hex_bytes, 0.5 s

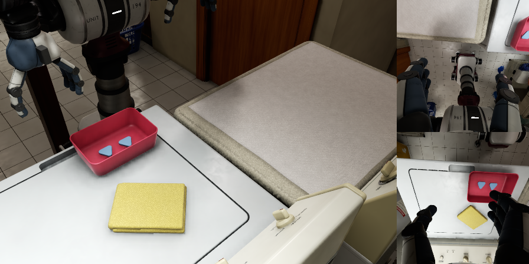R -320 456 613, 3 100 -2, 66 0 75, 103, tips 0 -62 145, 23 59 147, 0 59 147, -23 59 147. L -24 418 976, 0 100 0, -75 0 -66, 126, tips 0 76 145, 23 -74 147, 0 -74 147, -23 -74 147. Camera 1738, 0 67 74, 100 -1 0

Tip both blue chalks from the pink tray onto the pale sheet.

83C8308C789963B20773E8008877FD800709804800709804800709804800800800800800800000800800800800800800800800800800800800
